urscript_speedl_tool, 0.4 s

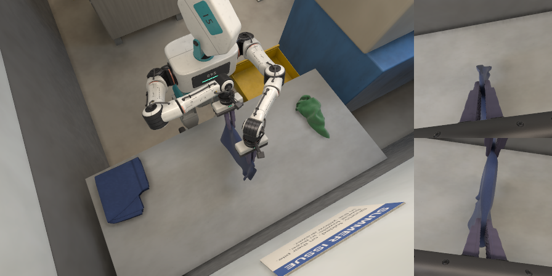R 93 1032 424, 16 93 -33, -90 0 -44, 11. L 176 1034 255, 11 97 -23, -90 0 -44, 9. Base. Camera 2154, -2 94 33, 100 2 0

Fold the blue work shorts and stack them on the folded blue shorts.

speedl(in_tool([0.000, 0.000, 0.000, 0.00, 0.00, 0.00]), a=5) # right
rq_move(244) # right
speedl(in_tool([0.000, 0.000, 0.000, 0.00, 0.00, 0.00]), a=5) # left
rq_move(243) # left
set_base([-0.026, 0.000, 0.001])
